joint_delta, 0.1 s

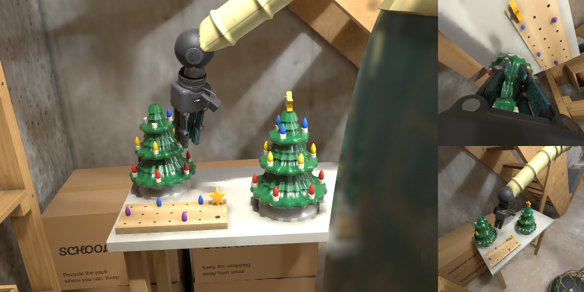R joints 126 17 44 97 -72 -47 56, 828 -9 191, 32 5 -95, -19 98 -1, 20. Torso joints 620. Base. Camera -21 276 504, 85 -37 -36, -42 -91 -6

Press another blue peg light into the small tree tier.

R457527499535458559383500 B500500500
